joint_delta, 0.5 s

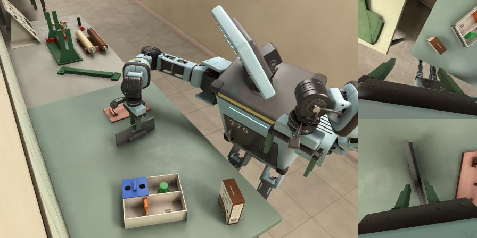R joints 124 81 -89 122 96 -97 49, 388 -401 1007, 0 0 -100, -14 -99 0, 35. L joints 1 136 63 106 138 -101 55, 362 236 1263, 0 0 -100, 0 -100 0, 110. Torso joints 426. Base. Camera 972 374 1843, -57 -51 -64, -69 72 4

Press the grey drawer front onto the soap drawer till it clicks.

R500496500499499496502465 B500500500
